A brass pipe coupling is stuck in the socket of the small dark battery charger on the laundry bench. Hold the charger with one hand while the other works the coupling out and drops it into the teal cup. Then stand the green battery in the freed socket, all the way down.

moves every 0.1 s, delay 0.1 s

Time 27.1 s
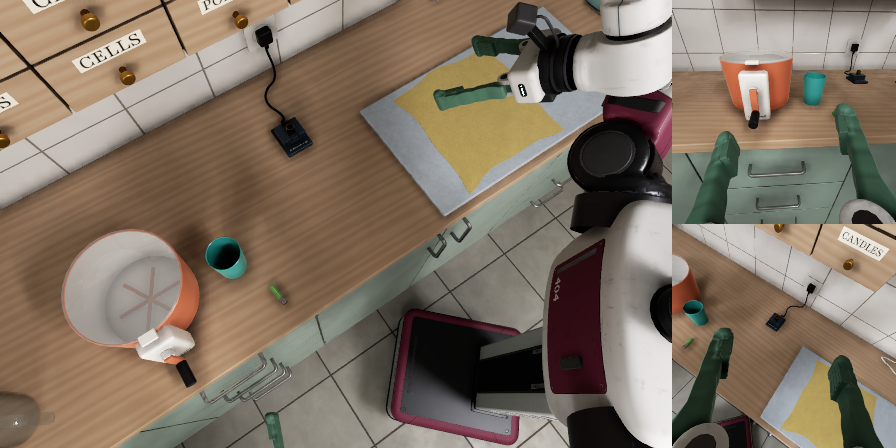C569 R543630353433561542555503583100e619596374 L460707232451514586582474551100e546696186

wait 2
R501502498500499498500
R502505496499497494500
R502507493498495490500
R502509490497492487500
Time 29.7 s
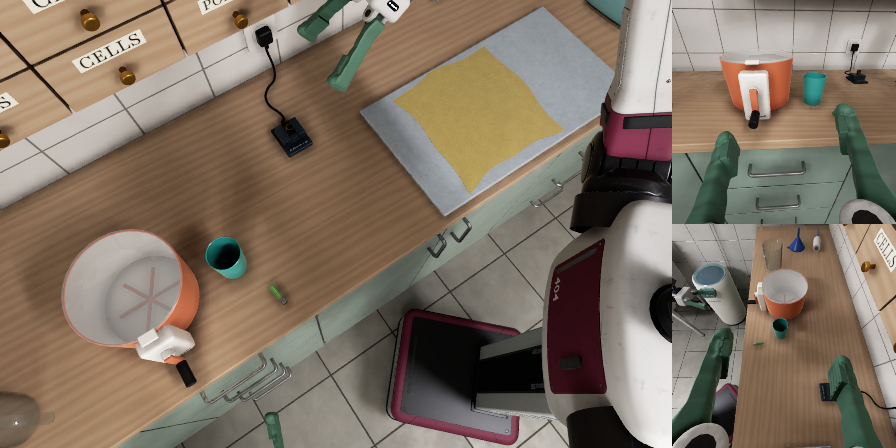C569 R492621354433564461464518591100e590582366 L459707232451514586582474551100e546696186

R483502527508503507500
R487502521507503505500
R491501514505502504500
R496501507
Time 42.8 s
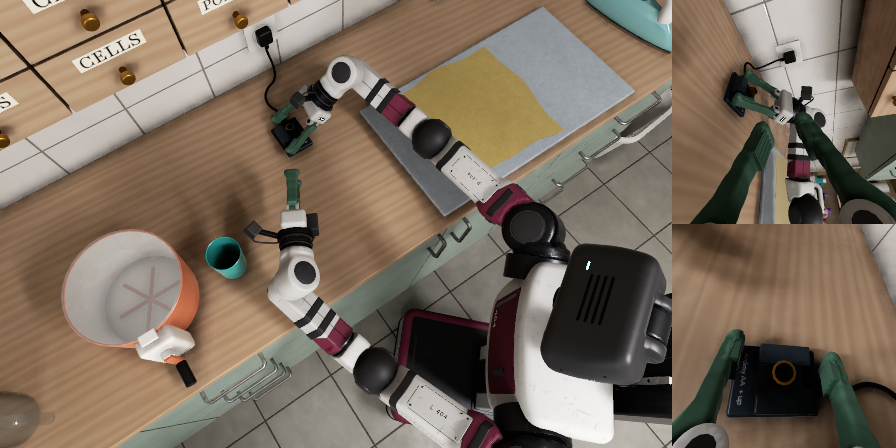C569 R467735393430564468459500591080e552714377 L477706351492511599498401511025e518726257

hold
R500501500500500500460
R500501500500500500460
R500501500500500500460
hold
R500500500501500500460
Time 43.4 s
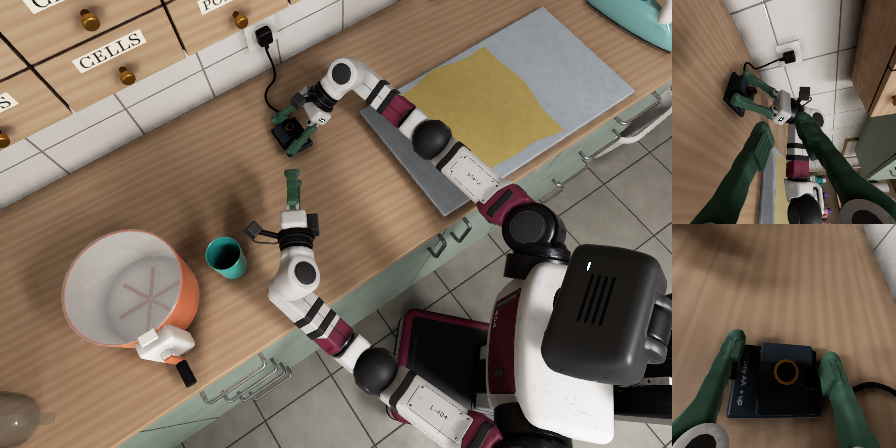C569 R467735393430564468459500591073e552714377 L477706351492511599498401511025e518726257

R500501500
hold
hold
hold
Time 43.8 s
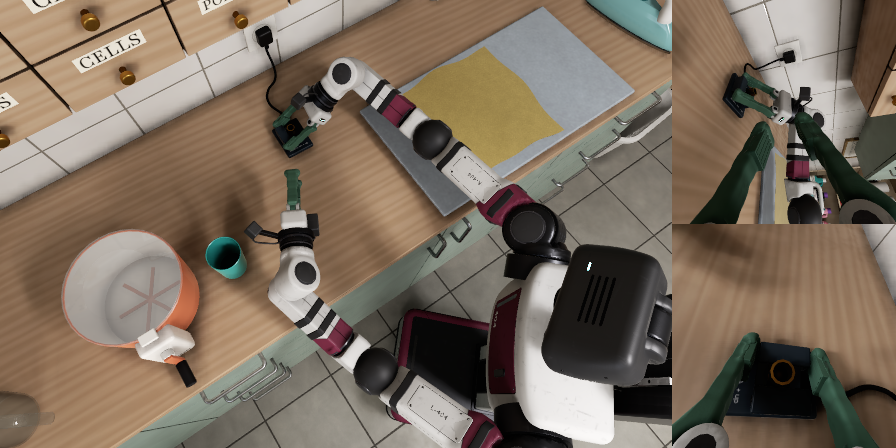C569 R467735393430564468458500591051e552714377 L477706351492511599498401511025e518726257

hold
hold
hold
hold
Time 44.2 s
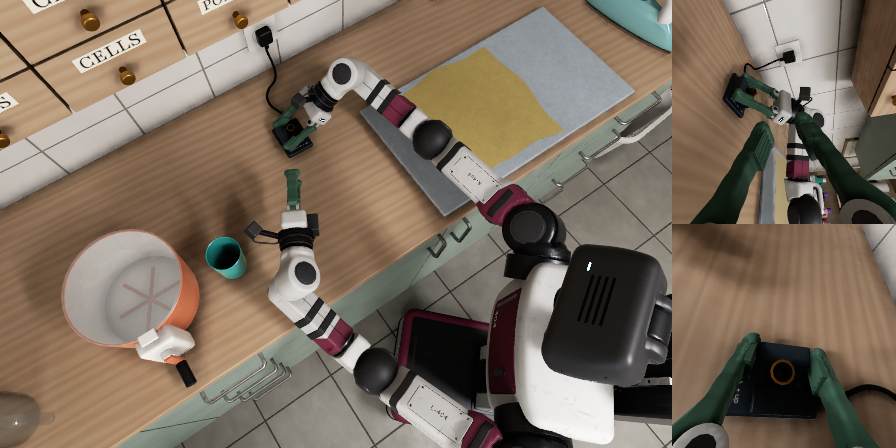C569 R467735393430564468459500591050e552714377 L477706351492511599498401511025e518726257

hold
R500493500500501500500
R499483499500502499500 L499500501500500501500
R498474495499505499500
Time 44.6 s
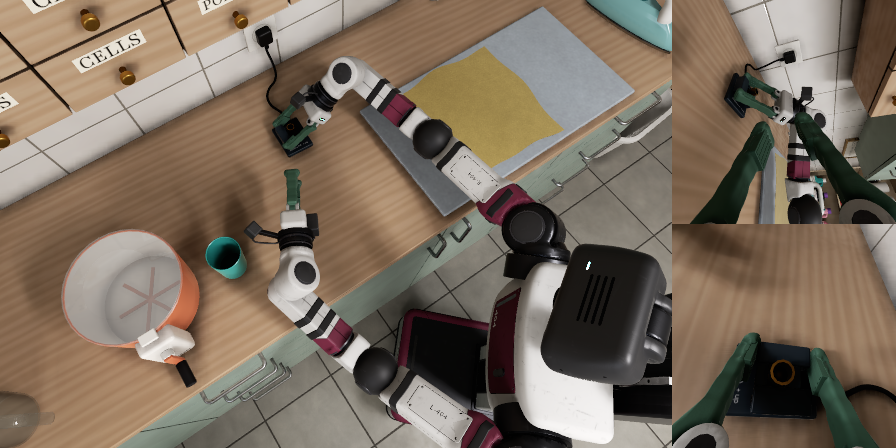C569 R467733393430564469460500592050e553714377 L477706351492511599498401511025e518726257

R498469490497509499500 L501499500500501502500
R498468483496512500500 L501499500
R496469478496513500500 L500500500500500501500
R496472476496513500500 L500500500500500502500
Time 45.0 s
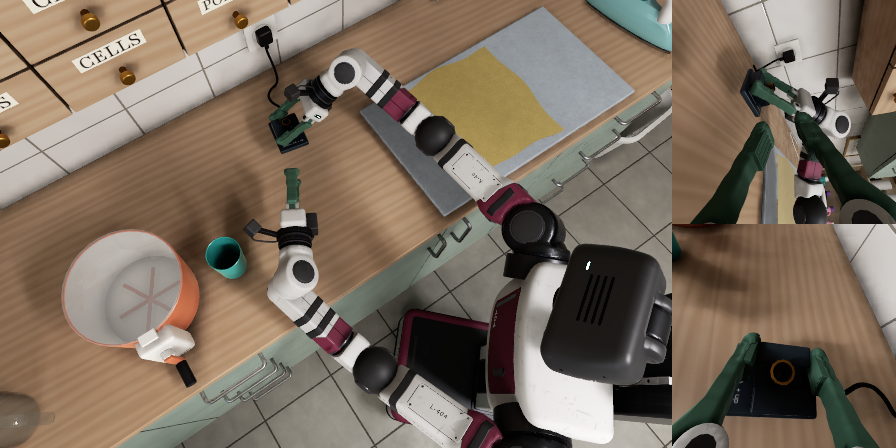C569 R465720387427564477474504596050e554712378 L477706352493511599500401511025e518725258

R497475475496512500500 L500500500
R498478477496511501500 L500500500500500501500
R499480480496510501500
R500483482496508501500 L501499501500500501500
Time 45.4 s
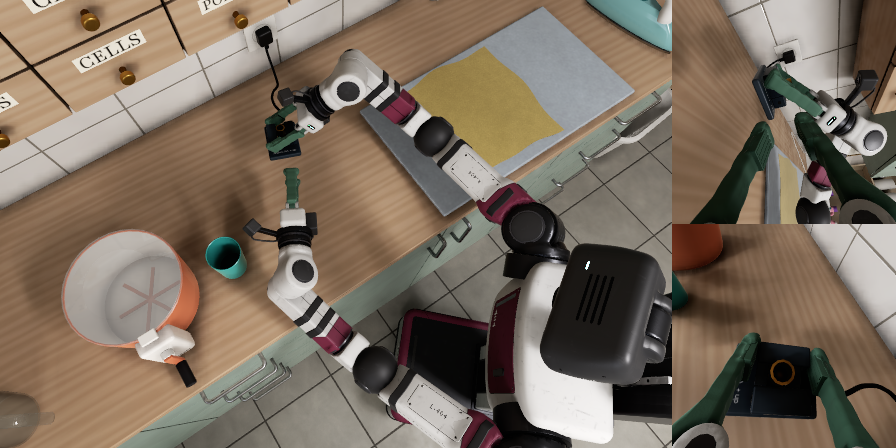C569 R464710378423563487492510599050e553712378 L477706352492511599502401511025e518725258

R500485484497507501500 L500499501500500502500
R501488486498506501500
R501490488498505500500 L501500499
R501492490498503500500 L501500499501500501500
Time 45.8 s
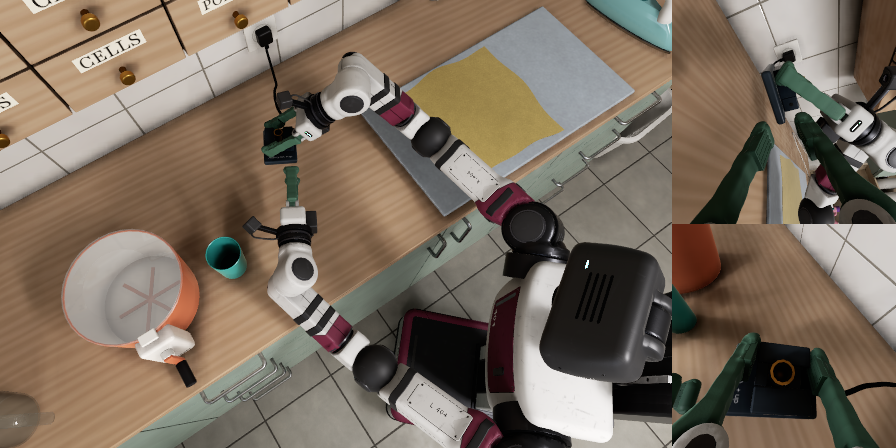C569 R464705372421561494503514599050e551711377 L477707353492511599504401511025e518725258

R501493491499502500500
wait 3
R502497494
L501498496
L501497495
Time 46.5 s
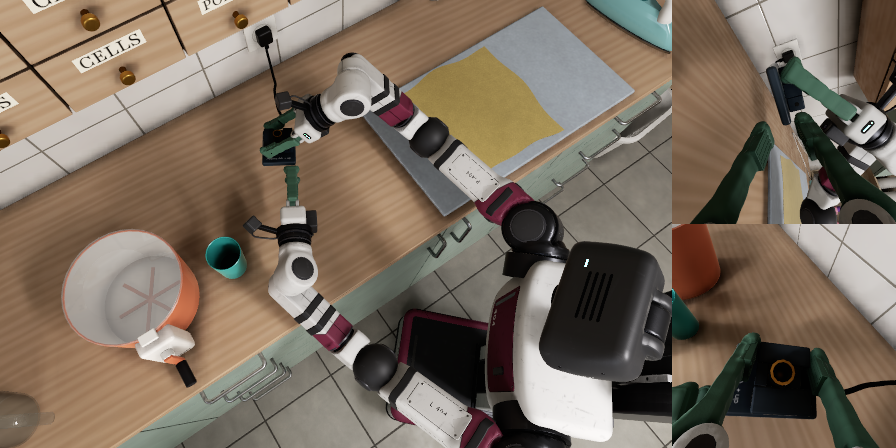C569 R464704371421561495505514599050e550711376 L477707353492510599504401511025e518725258

L502496494
hold
hold
hold
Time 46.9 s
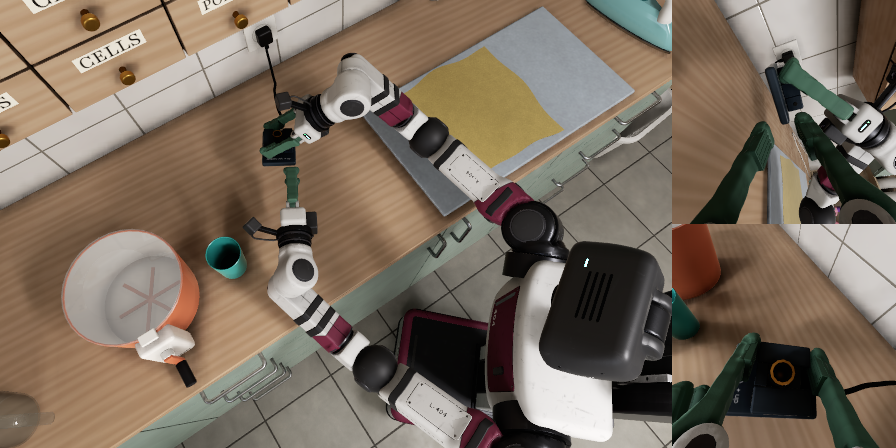C569 R463704371421561495505514599050e550711376 L477706352492510599504401511025e518726258

L499499505499499500500
L497500512498498501500
L498501515
L498501514499499500500
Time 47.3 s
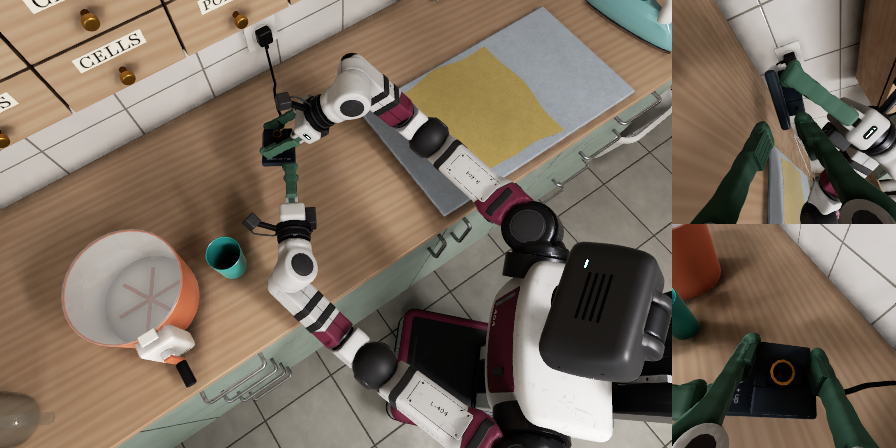C569 R463704371421561495505514599050e550711376 L476707356491512599505401513025e518722260

L499499510
L500499507
hold
hold
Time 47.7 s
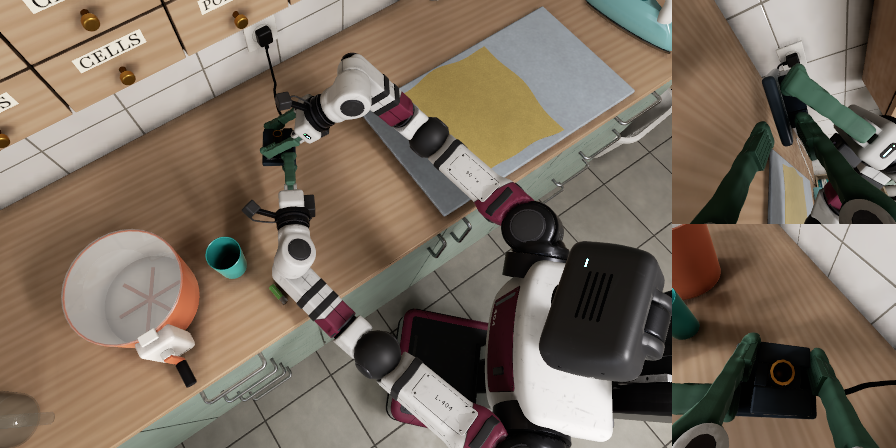C569 R464704371421561495505514599050e550711376 L475708362490513599504401514025e519714264

L501498497
hold
L501498497501500500475
hold
hold
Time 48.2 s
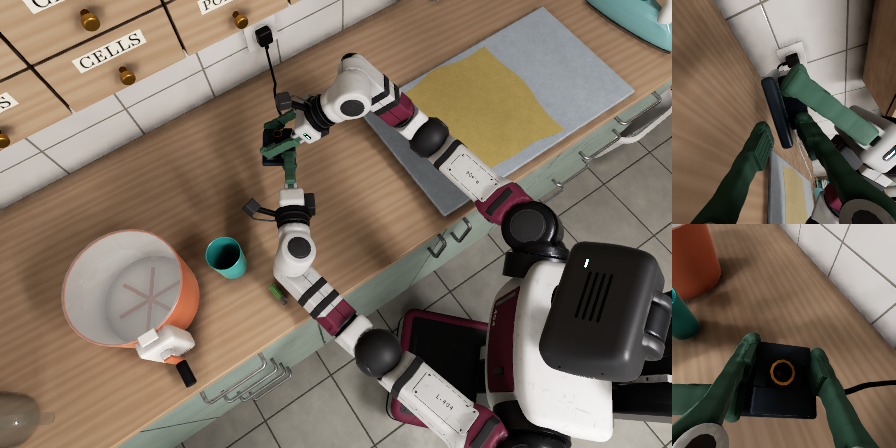C569 R464704371421561495505514599050e550711376 L475708362490513599504401513025e519714264

hold
hold
hold
hold
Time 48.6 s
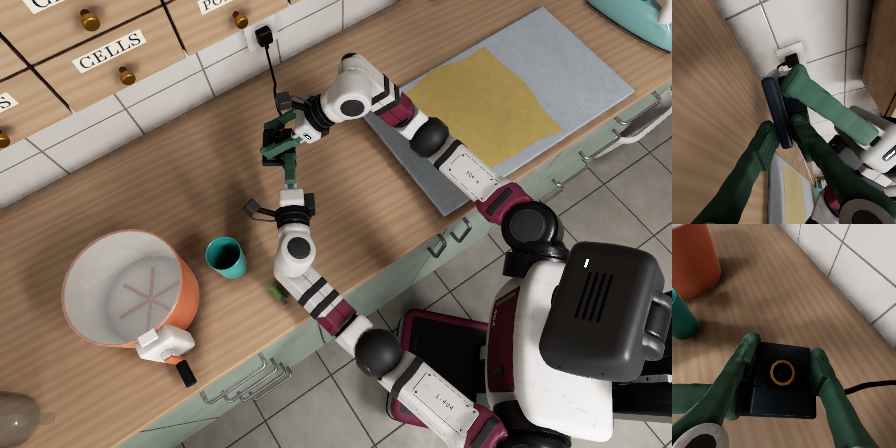C569 R464704371421561495505514599050e550711376 L475708362490513599504401513012e519714264

hold
hold
hold
hold
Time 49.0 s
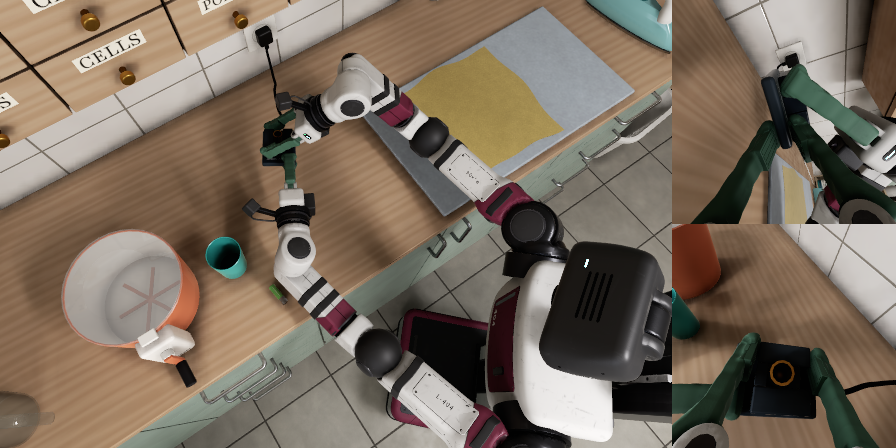C569 R464704371421561495505514599050e550711376 L475708362490513599504401513011e519714264

hold
R501498496499500500516
R501499497
R501499499
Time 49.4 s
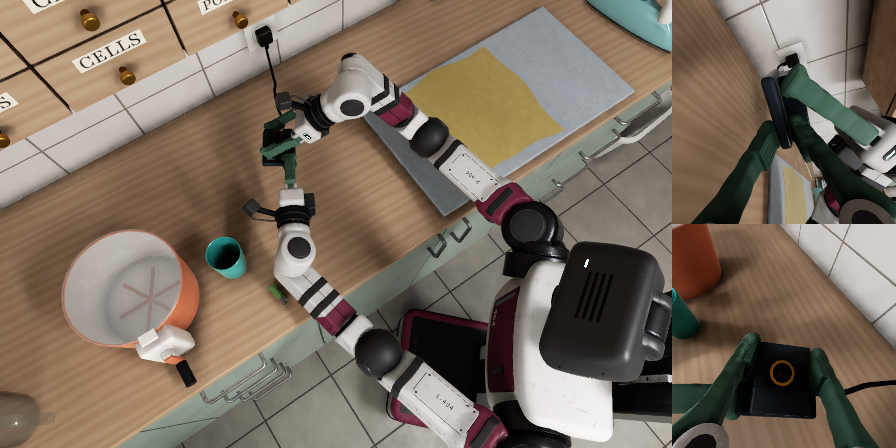C569 R464704371421561495505515599050e550711376 L475708362490513599505401514010e519714264

R501498500
R502489501500497501500
R504481500501494501482
R510485498501494501500
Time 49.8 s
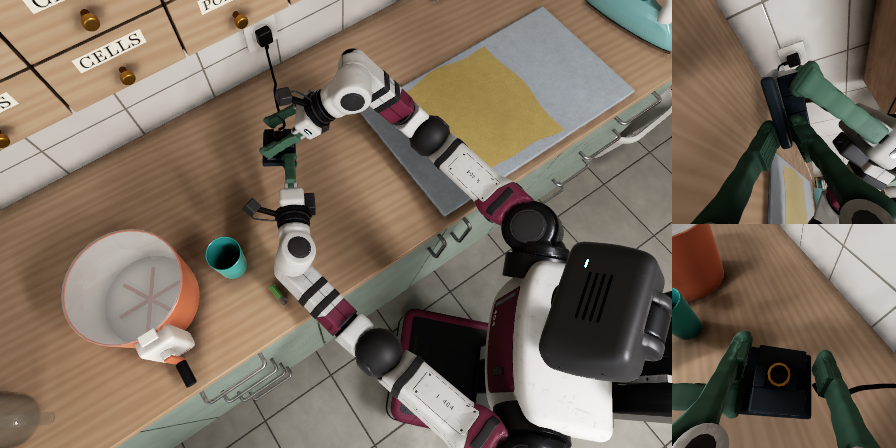C569 R464700372421560491500515599066e550708377 L475708363490513599504401514010e519714264

R514493496500494501500
R510498496
R504498497
R501498497
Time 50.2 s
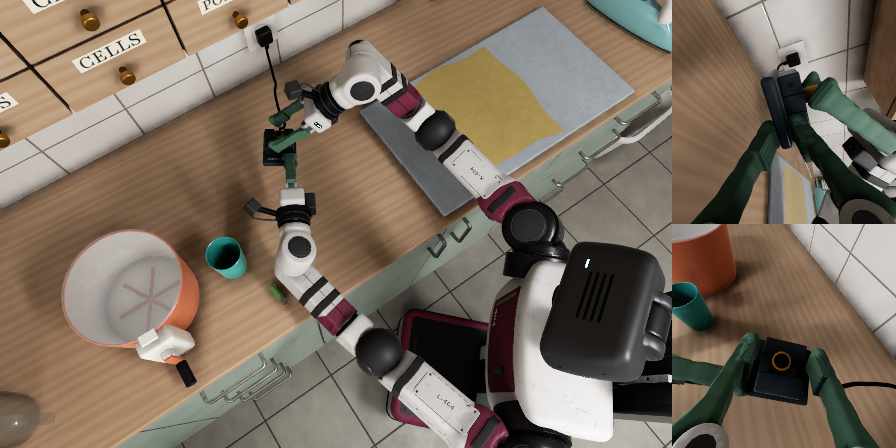C569 R468698371421560486495515599047e553708379 L475708363490513599504401514010e519714264

hold
hold
hold
hold
hold
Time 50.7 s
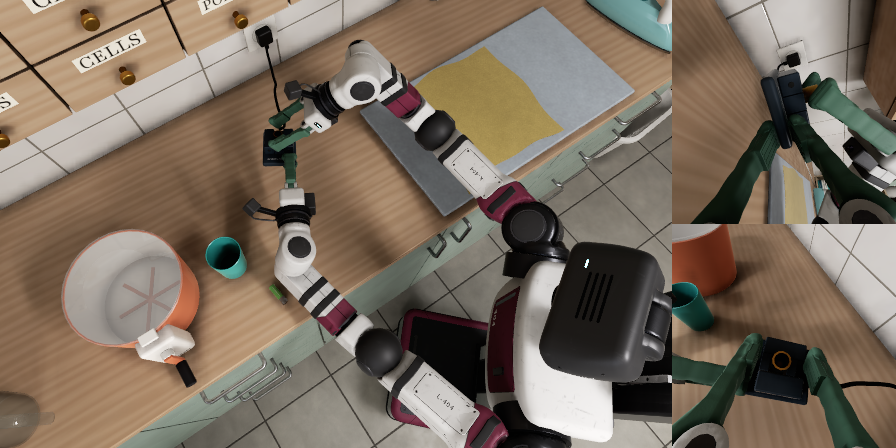C569 R468698371421560487495515599045e553708379 L475708363490513599504401514010e519714264

R501497496
R502497495
hold
hold
hold
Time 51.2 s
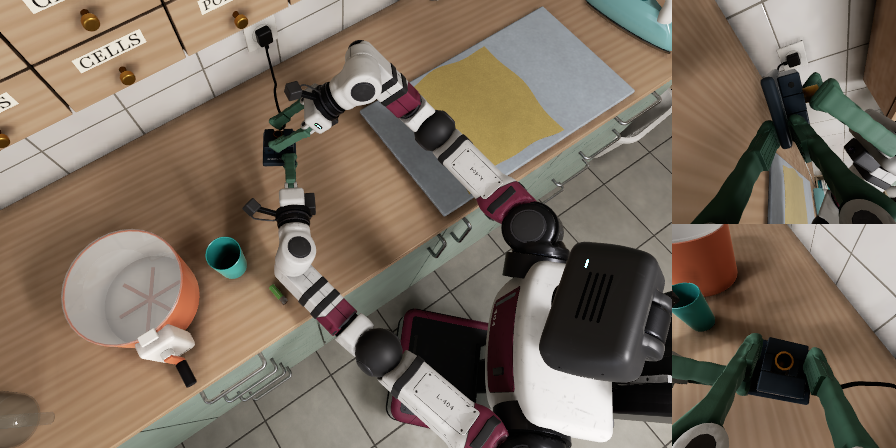C569 R468698371421560487495515599045e553708379 L475708363490513599504401514010e519714264

R501499498500500501485
R502499498500500501460
R502499497501500500460
R501499497501500500460
R501498497500500500460
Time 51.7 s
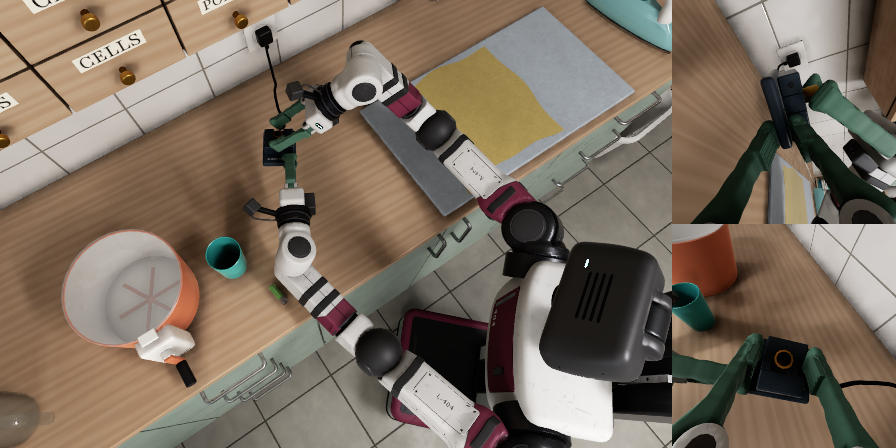C569 R468698371421559487494515599038e554708379 L475708363490513599504401514010e519714264

hold
hold
hold
hold
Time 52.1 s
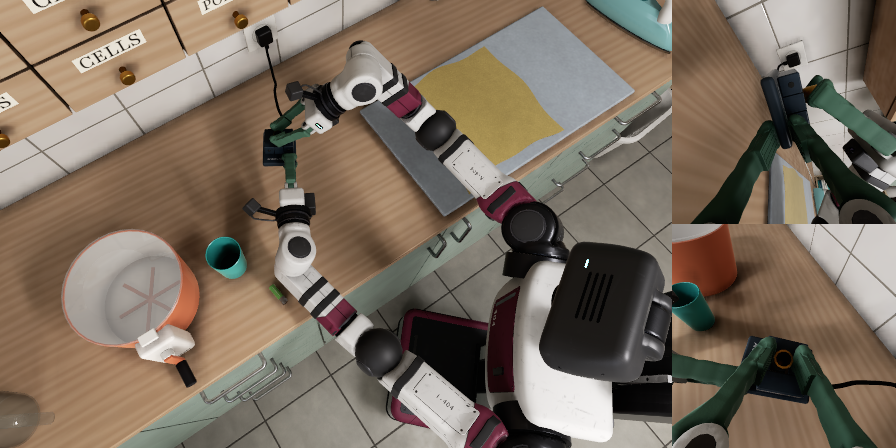C569 R468698371421559487495515599018e554708379 L475708363490513599504401514010e519714264

hold
hold
hold
hold
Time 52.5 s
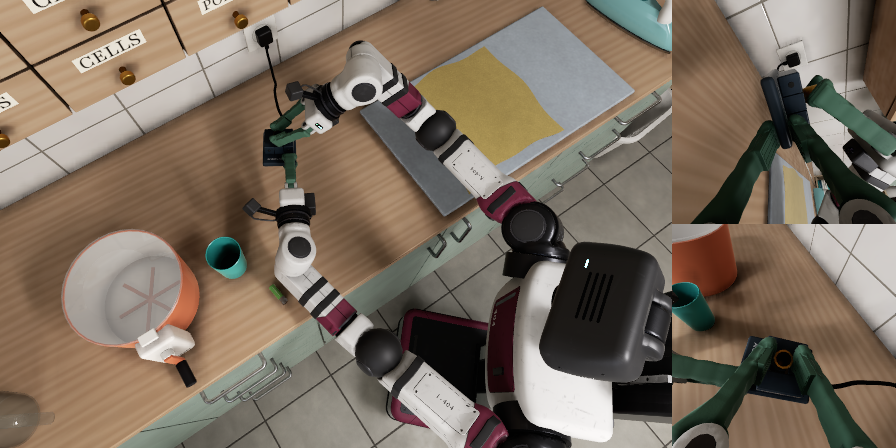C569 R468698371421559487495515599017e554708379 L475708363490513599504401514010e519714264

R501495496503500501500
R502491496505500502500
R501490496503500500500
R501491497 L501499496
